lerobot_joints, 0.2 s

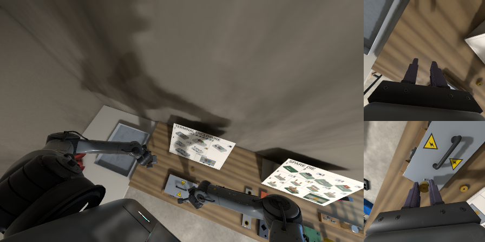R joints 55 11 -134 96 -42 -39 -158, 175 -81 83, 0 0 -100, 51 86 -1, 25. L joints -6 54 -53 107 -37 -51 -37, 175 268 101, 0 0 -100, 71 -70 0, 32. Torso joints 757. Base. Camera 210 35 1018, 35 24 -90, 57 -82 0
{"right_j1.pos": 54.7, "right_j2.pos": 11.2, "right_j3.pos": -133.5, "right_j4.pos": 95.8, "right_j5.pos": -41.8, "right_j6.pos": -38.8, "right_j7.pos": -158.2, "right_grip.pos": 26, "left_j1.pos": -6.5, "left_j2.pos": 53.5, "left_j3.pos": -53.4, "left_j4.pos": 106.9, "left_j5.pos": -37.2, "left_j6.pos": -50.5, "left_j7.pos": -36.9, "left_grip.pos": 34, "t1.pos": 756.6, "forward.pos": 0.0, "left.pos": 0.0, "turn_left.pos": 0.0}

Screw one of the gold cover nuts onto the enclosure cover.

{"right_j1.pos": 53.4, "right_j2.pos": 10.4, "right_j3.pos": -134.7, "right_j4.pos": 92.9, "right_j5.pos": -38.9, "right_j6.pos": -38.4, "right_j7.pos": -160.2, "right_grip.pos": 0, "left_j1.pos": -6.4, "left_j2.pos": 53.5, "left_j3.pos": -53.5, "left_j4.pos": 107.0, "left_j5.pos": -37.2, "left_j6.pos": -50.5, "left_j7.pos": -36.9, "left_grip.pos": 34, "t1.pos": 756.6, "forward.pos": 0.0, "left.pos": 0.1, "turn_left.pos": 0.0}
